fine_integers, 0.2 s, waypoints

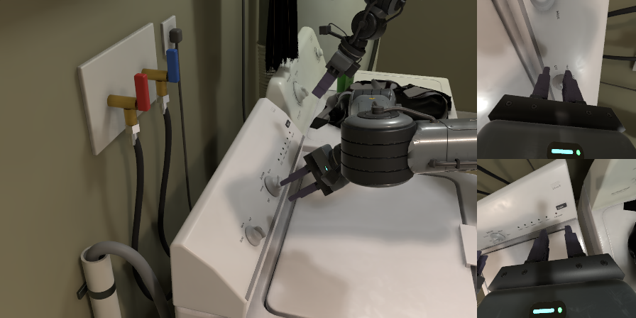R 506 -290 1160, 50 3 -87, -15 -98 -12, 33. L 522 53 1062, 76 -2 -65, 60 -39 70, 28. Camera 402 937 1668, 23 -83 -51, -97 -26 0
50641,-29003,116005,-29532,2630,-7852,3321,52227,5307,106205,20837,13679,9419,2759

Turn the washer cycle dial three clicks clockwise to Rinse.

52291,-29963,111498,-28591,3087,-10105,21,53264,1018,105406,17350,16891,7853,2759
